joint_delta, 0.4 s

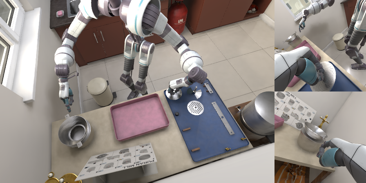R joints 40 44 -39 117 33 -52 20, 656 -118 102, 22 14 -97, 83 50 26, 0, tips 45 96 117, 40 136 150, 8 50 80. L joints -20 13 61 128 81 -107 -77, 156 500 84, 0 0 -100, -57 82 0, 0, tips 22 -48 153, 30 -64 154, 5 -66 154. Torso joints 514. Base. Camera 752 675 1113, -37 -35 -86, -56 83 -9

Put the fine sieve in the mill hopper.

R501500500498501501499500t500500500i500499500m500500500 L449600504544591559623500t501489496i499507498m500504498 B500500500
